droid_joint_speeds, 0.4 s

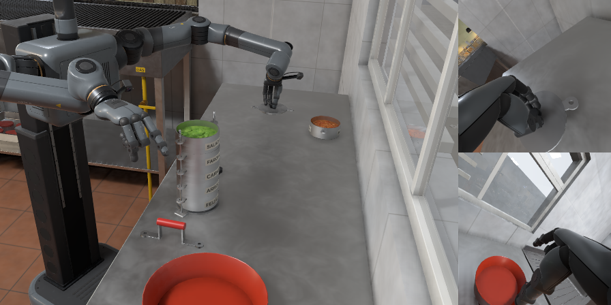R joints 103 99 -101 123 39 -52 87, 642 -318 308, 47 -7 -88, 85 -22 47, 67, tips 17 -10 123, 29 103 124, 6 44 75, -13 41 66. L joints 61 87 -70 66 -111 99 -63, 491 606 81, 0 0 -100, 58 -82 0, 14, tips 17 -31 123, 25 -61 124, 6 -64 124, -14 -58 121. Torso joints 672. Base. Camera 1217 -935 764, -45 75 -47, 85 53 3

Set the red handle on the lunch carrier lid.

[-0.15, -0.29, -0.04, -0.07, 0.55, 0.22, -0.57, 0.30, 0.000, 0.000, 0.000, 0.000, 0.000, 0.000, 0.000, 0.000, 0.000, 0.000, 0.000, 0.000, 0.18, 0.21, 0.12, 0.82, -0.04, 0.12, -0.15, 1.00, 0.004, -0.023, -0.013, 0.000, 0.016, -0.006, 0.000, 0.007, -0.005, 0.000, 0.000, 0.000, 0.000, 0.000, 0.000, 0.000]
